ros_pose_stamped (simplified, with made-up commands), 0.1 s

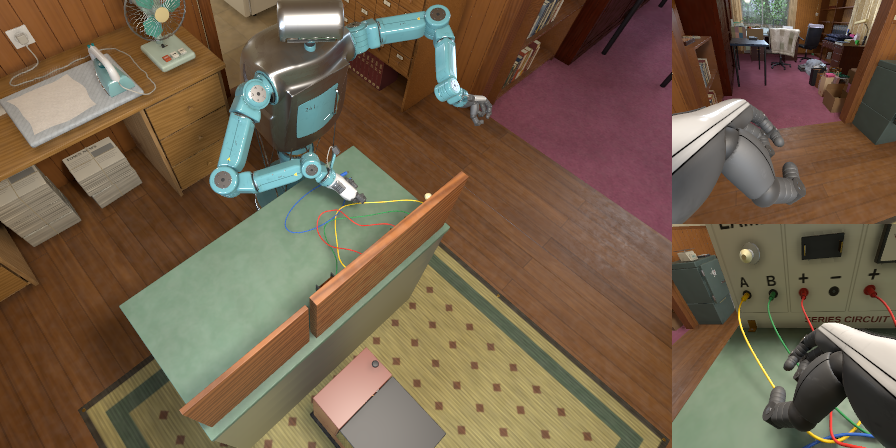R 514 -115 95, 7 70 -71, 98 -18 -9, 14, tips 17 26 107, 17 68 108, 6 43 75. L 625 442 160, 70 6 -71, 7 -100 -1, 14, tips 17 -26 107, 17 -68 108, 6 -43 75. Base. Camera 1051 -796 1294, -35 38 -86, 68 74 4
right_pose: {position: {x: 0.5141, y: -0.1147, z: 0.0950}, orientation: {x: -0.722, y: -0.577, z: -0.267, w: 0.272}}
right_gripper: {position: 0.0145}
right_thumb: {thumb_x: 0.0167, thumb_y: 0.0262, thumb_z: 0.1068}
right_index: {index_x: 0.0174, index_y: 0.0679, index_z: 0.1081}
right_middle: {middle_x: 0.0063, middle_y: 0.0433, middle_z: 0.0746}
left_pose: {position: {x: 0.6248, y: 0.4415, z: 0.1597}, orientation: {x: -0.925, y: -0.032, z: -0.379, w: 0.018}}
left_gripper: {position: 0.0144}
left_thumb: {thumb_x: 0.0172, thumb_y: -0.0262, thumb_z: 0.1067}
left_index: {index_x: 0.0173, index_y: -0.0680, index_z: 0.1081}
left_middle: {middle_x: 0.0063, middle_y: -0.0434, middle_z: 0.0745}
base: {forward: 0.0000, left: 0.0000, turn_left: 0.000}

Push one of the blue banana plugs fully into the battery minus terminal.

right_pose: {position: {x: 0.4949, y: -0.1122, z: 0.0871}, orientation: {x: -0.665, y: -0.639, z: -0.251, w: 0.294}}
right_gripper: {position: 0.0146}
right_middle: {middle_x: 0.0063, middle_y: 0.0433, middle_z: 0.0745}
left_pose: {position: {x: 0.6249, y: 0.4416, z: 0.1597}, orientation: {x: -0.925, y: -0.032, z: -0.379, w: 0.018}}
left_gripper: {position: 0.0148}
left_thumb: {thumb_x: 0.0172, thumb_y: -0.0258, thumb_z: 0.1067}
left_index: {index_x: 0.0173, index_y: -0.0678, index_z: 0.1080}
left_middle: {middle_x: 0.0063, middle_y: -0.0437, middle_z: 0.0740}
base: {forward: 0.0000, left: -0.0001, turn_left: 0.000}
